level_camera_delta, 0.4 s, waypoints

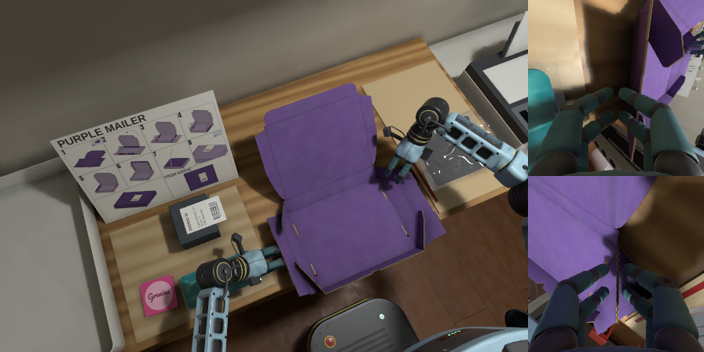R 390 976 403, -18 91 -38, 58 41 70, 17, tips 18 -17 131, 19 17 131, -19 15 131, -19 -18 131. L 29 990 152, 66 71 27, 65 -71 27, 6, tips 18 11 131, 19 -11 131, -19 -11 131, -19 11 131. Base. Camera 1030, 0 93 38, 100 0 0

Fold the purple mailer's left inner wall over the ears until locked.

R500500500500500500485t500507500i500492499m500492499r500510499 L500500500500500500501t500500500i500500499m500500500r500500500 B500500500
